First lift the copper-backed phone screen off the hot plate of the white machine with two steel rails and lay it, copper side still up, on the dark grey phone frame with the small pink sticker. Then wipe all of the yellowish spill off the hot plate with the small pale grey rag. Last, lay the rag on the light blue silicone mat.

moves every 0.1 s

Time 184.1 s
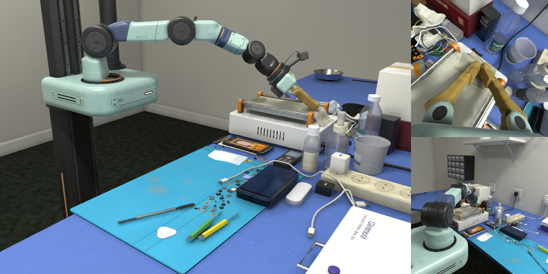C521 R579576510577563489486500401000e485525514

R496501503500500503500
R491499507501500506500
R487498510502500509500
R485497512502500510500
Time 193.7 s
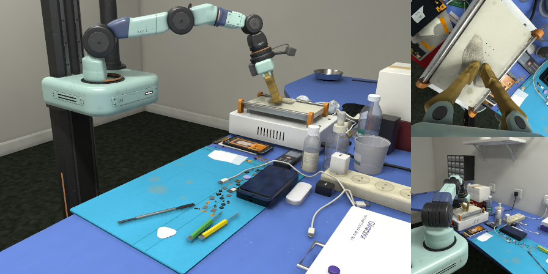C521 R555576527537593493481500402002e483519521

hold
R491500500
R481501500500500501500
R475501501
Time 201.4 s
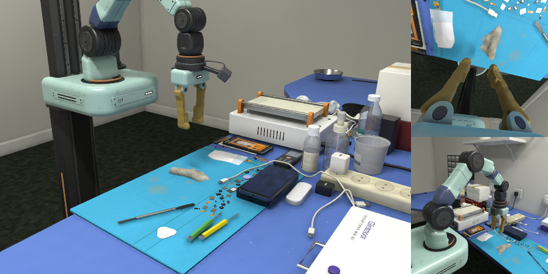C521 R493574464500600501439501421035e457489490

done
